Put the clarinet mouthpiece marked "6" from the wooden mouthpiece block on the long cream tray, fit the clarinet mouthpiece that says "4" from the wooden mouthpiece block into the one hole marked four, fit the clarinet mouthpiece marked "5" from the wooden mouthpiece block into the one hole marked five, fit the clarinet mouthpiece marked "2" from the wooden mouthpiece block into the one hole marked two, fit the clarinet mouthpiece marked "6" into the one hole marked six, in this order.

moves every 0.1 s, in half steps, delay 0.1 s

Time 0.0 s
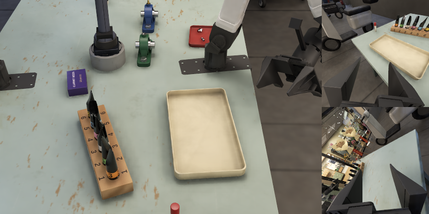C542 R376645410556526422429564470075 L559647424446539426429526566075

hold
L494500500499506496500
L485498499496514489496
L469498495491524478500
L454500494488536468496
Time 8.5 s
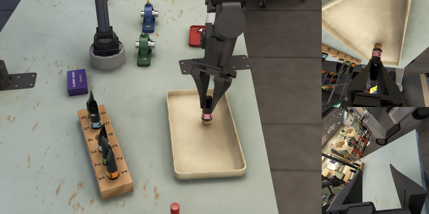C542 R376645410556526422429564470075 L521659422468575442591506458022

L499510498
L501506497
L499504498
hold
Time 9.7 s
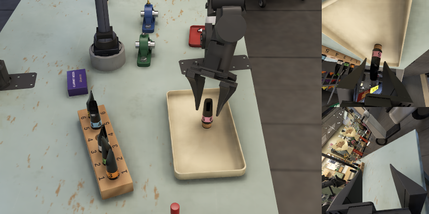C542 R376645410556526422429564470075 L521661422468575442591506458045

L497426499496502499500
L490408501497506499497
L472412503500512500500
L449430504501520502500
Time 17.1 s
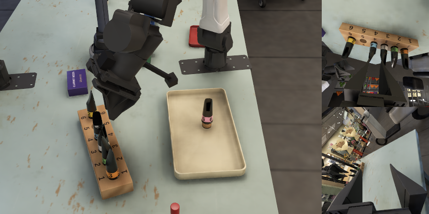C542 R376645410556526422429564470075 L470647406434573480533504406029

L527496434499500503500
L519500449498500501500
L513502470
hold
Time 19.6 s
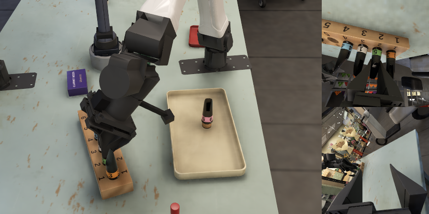C542 R376645410556526422429564470075 L465656391433572479533503406021

L498452501
L496462501
L498476501499500503500
L496488501
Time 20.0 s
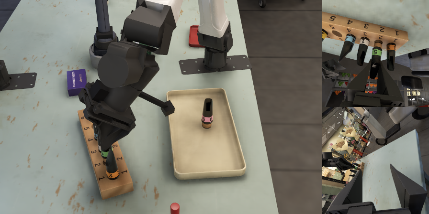C542 R376645410556526422429564470075 L465651391433572479533503406021

hold
L502488499
L523486505
L539484517498500501500
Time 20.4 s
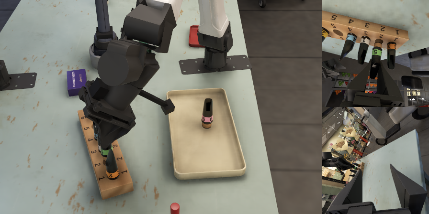C542 R376645410556526422429564470075 L466650391433571479533503406021

L542482537
L525482557
L501486580
L479492595
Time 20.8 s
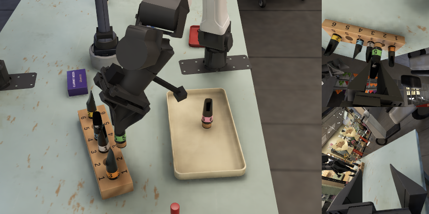C542 R376645410556526422429564470075 L472647402433572479533503406021

L463494598
L458496585499500503500
L450498552501500502500
L442504523
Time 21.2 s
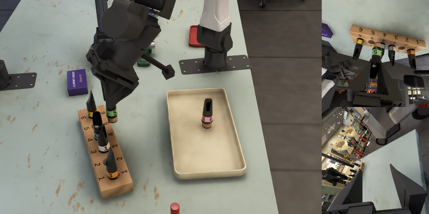C542 R376645410556526422429564470075 L464647418433571479533504406021

L448512502
L460518494
L477518493
L488512496
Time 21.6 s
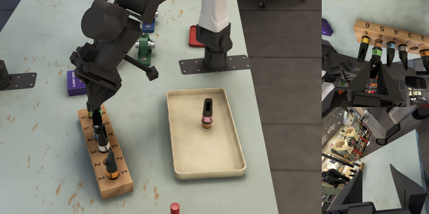C542 R376645410556526422429564470075 L456650419433572480533504406021

hold
L496502501500500500500
L498502501
hold
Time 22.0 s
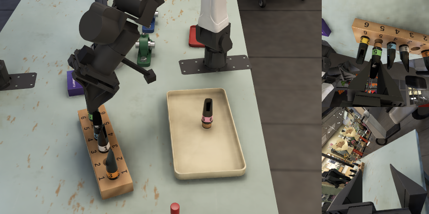C542 R376645410556526422429564470075 L455651418433571480533504406021

hold
L501504497
L504508494
L503514497
L502518499
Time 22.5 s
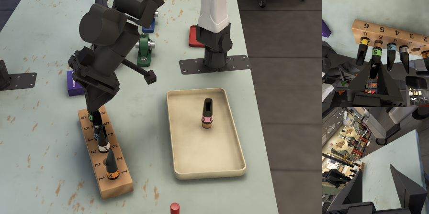C542 R376645410556526422429564470075 L456652418433571480533504406021

L499522503
L496524501499500498500
L498524501501500497500
L496520501
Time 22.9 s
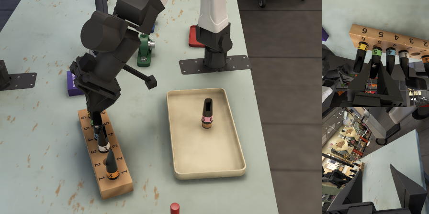C542 R376645410556526422429564470075 L455656418434572480533504406021

L498512501
hold
hold
L499506503501500497510
L499508503501500497508
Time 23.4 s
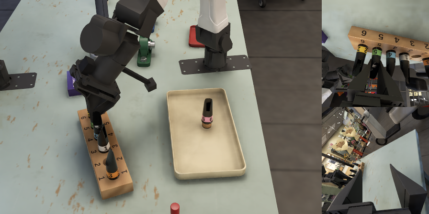C542 R376645410556526422429564470075 L455657418434572480533504406025

L498506501
hold
L506490498499500503500
L521472499
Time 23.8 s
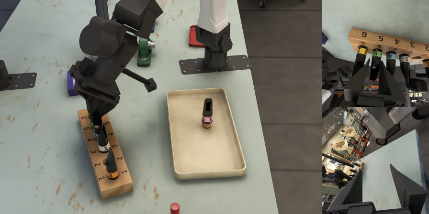C542 R376645410556526422429564470075 L455658418434573480533504406029

L533454506499498503500
L545444515
L537446530
L521460550500502500500
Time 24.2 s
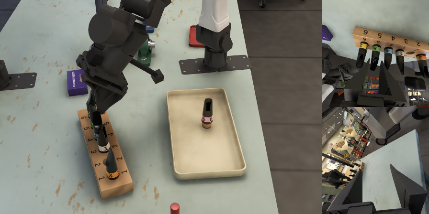C542 R376645410556526422429564470075 L461651420434572479534504406029

L507478554
L495492550
L494498532
L496498514
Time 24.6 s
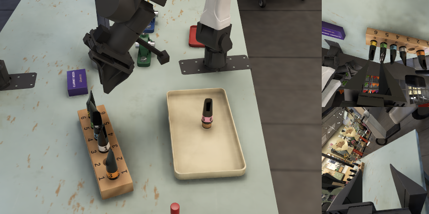C542 R376645410556526422429564470075 L463645429433572480533504406029

L499498504
hold
hold
L492514501
L480530498502498499500
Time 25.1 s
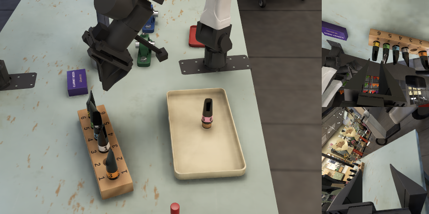C542 R376645410556526422429564470075 L462646430433572480533504406029

L468546494
L461552490
L463550491
L470540493
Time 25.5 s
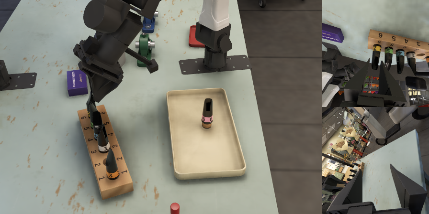C542 R376645410556526422429564470075 L455653429434572480534504406029

L482526495
L491516499501500497485
L497508499
L498506501
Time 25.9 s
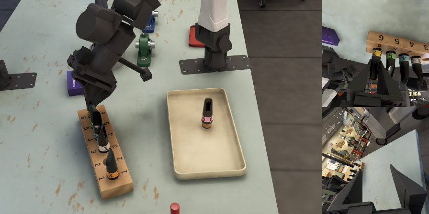C542 R376645410556526422429564470075 L452657428434572480534504406022

hold
hold
L498506501502500499490
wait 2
L498490501500500500500
L500474500
L500460500499500503500
L499452503
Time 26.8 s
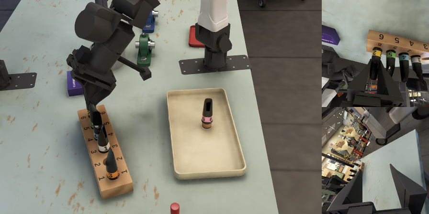C542 R376645410556526422429564470075 L453656427435573480534504406021

L499462503499500503500
hold
hold
hold
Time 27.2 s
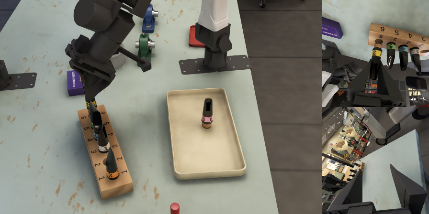C542 R376645410556526422429564470075 L453650428434572479534504406021

L520488504
L542484507
L556484496
L557486475
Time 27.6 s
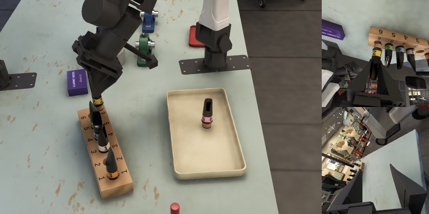C542 R376645410556526422429564470075 L459648428434572479534504406021

L553492443
L544498416500500500500
L535496396498500501500
L533494390
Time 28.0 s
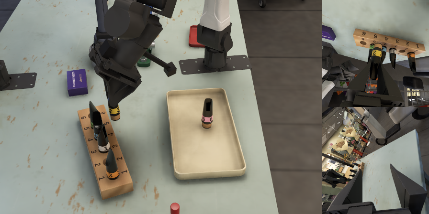C542 R376645410556526422429564470075 L468648416434572479534504406021

L530498398
L519502410
L491508427500500500500
L465510446
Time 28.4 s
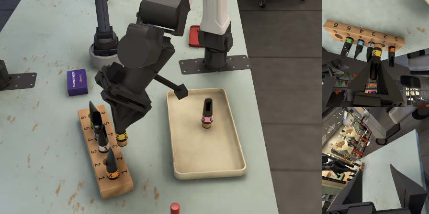C542 R376645410556526422429564470075 L472648395434572479534503406021

L462516466
L469520483
L482518495
L489512499
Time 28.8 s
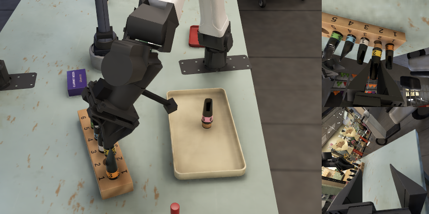C542 R376645410556526422429564470075 L466651391434572479534504406021

L496508501
L498506501
hold
hold
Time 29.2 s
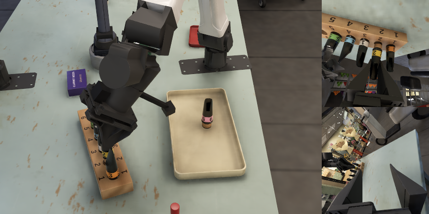C542 R376645410556526422429564470075 L466652391434572479534503406021

L496502501
L494502502
L496510501
L496518501502500499500
L496522501
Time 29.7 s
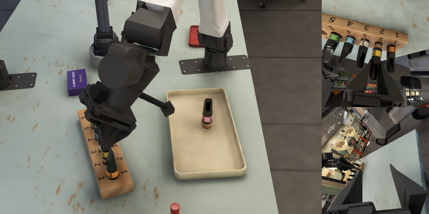C542 R376645410556526422429564470075 L465654392434572479534504406021

L496522499503500501500
L501524497504500501500
L503522497504500501500
L501514497
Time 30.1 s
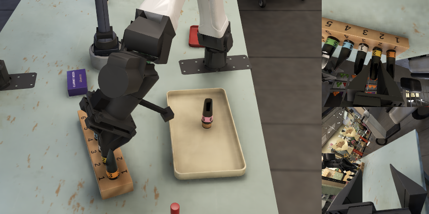C542 R376645410556526422429564470075 L466658391434573480535505406021

hold
hold
L500506500502500499510
L500506500502500499507
hold
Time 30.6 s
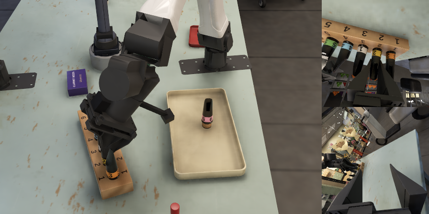C542 R376645410556526422429564470075 L465658391434572480534505406028

hold
L502502499
L511486501500500500500
L521468506498500501500
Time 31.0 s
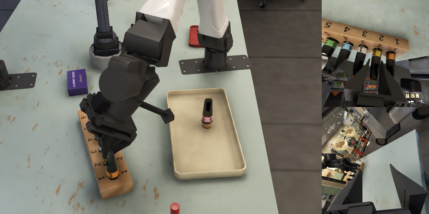C542 R376645410556526422429564470075 L466658391434573480535506406028

L540446514498498501500
L557434521498494501503
L573444535498484501500
L581462549500474500503
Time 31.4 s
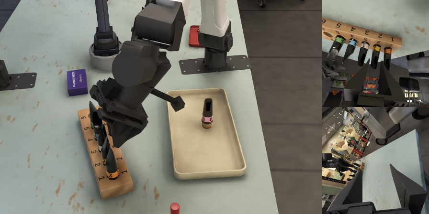C542 R376645410556526422429564470075 L475648394435572477538505408031

L584480559503468497500
L585486561503462497503
L584490563503460497500
L584492565503460497503
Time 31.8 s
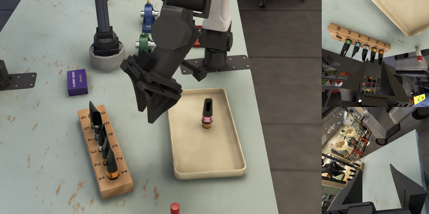C542 R376645410556526422429564470075 L491643405443574464558505419037

L584498563503462497500
L586502562503460497503
L585506561504460499500
L583508559502462499500
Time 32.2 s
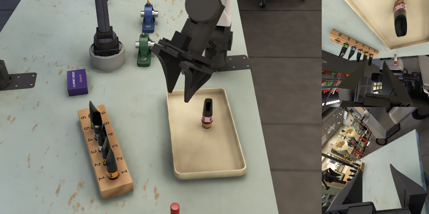C542 R376645410556526422429564470075 L506642416454575452576505435043

L574516553501466497500
L562520547503472497500
L545522534504478499500
L531518524502486499503
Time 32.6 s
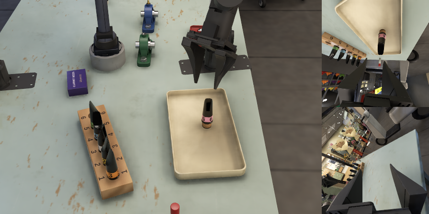C542 R376645410556526422429564470075 L522645427469576443590504456043

L517512513500492500500
hold
hold
hold
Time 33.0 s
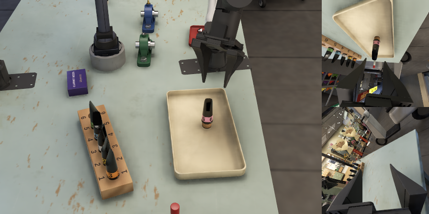C542 R376645410556526422429564470075 L525646429472576442592504460046

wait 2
L496516493502500499500
L489532485
L484550476
L482558472
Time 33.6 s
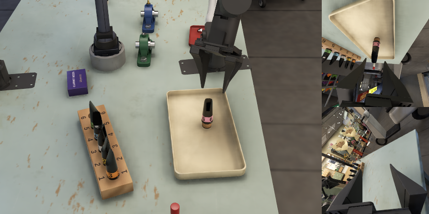C542 R376645410556526422429564470075 L523650427472577442592504460046

L484554471
L488542477
L493526485
L496516495503500501467
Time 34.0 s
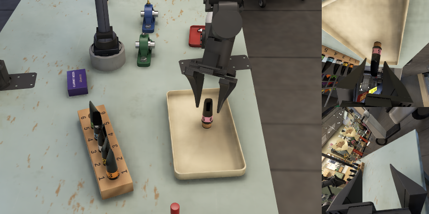C542 R376645410556526422429564470075 L521660421472577442592504460046

L499510498
L497508499
hold
hold
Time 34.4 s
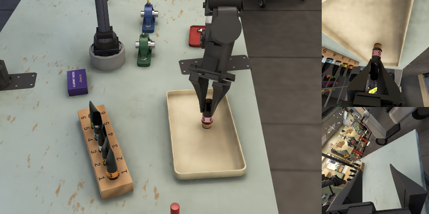C542 R376645410556526422429564470075 L520661421471577443591504460021

L501504502
hold
L499504503500500500490
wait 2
L499492498
L499480496500500500500
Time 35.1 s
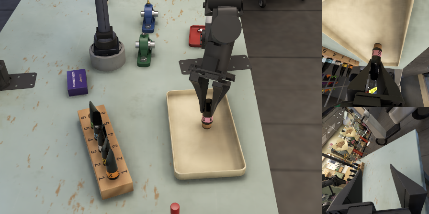C542 R376645410556526422429564470075 L520661421471577442592504460021

L499462496
L499454496
L499464496
L499482498
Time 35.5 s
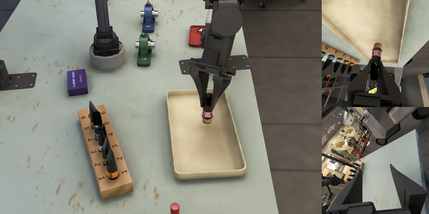C542 R376645410556526422429564470075 L520654421471577443591504460021

hold
hold
L479492499498506501500
L456488502500514500500
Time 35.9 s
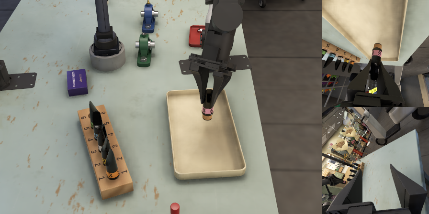C542 R376645410556526422429564470075 L520654421471577443591504460021

L432484503500522500500
L415480505500528500500
L399480508500534500500
L391482508500536500500
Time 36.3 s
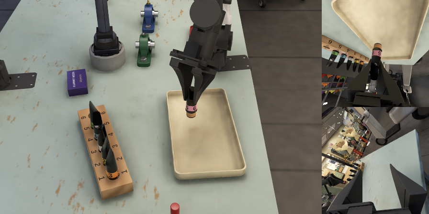C542 R376645410556526422429564470075 L508652422464577448585505448021

L390484511500536500500
L391486513500538500500
L389488513498538501500
L386490512498538501500
